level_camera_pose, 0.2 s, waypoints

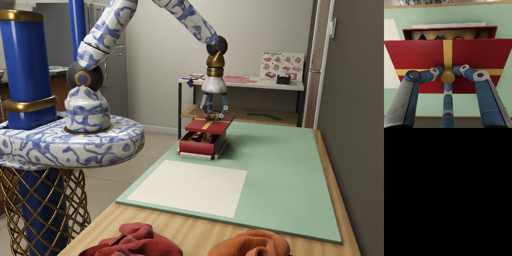R 80 289 1113, -3 100 -1, 74 3 67, 22, tips 0 -19 146, 17 9 146, -16 10 146. Base. Camera 424, 1 29 96, 100 -2 0
R520572528497600499574503567022t500500500i500500500m500500500 B500500500

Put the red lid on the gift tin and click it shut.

R520574529497600499573503568007t500512495i485491492m514492493
